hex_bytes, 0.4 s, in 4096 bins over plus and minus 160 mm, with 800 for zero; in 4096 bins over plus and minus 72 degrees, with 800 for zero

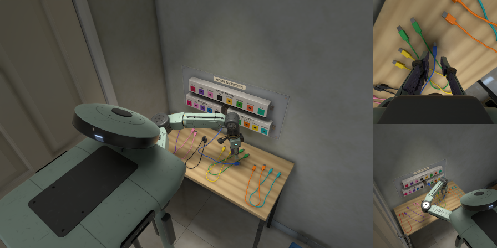R 211 1031 930, 14 99 1, 8 0 -100, 27. Base. Camera 1123, -4 65 76, 100 6 0

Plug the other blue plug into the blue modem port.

79580BA5A800800800CE9800800800
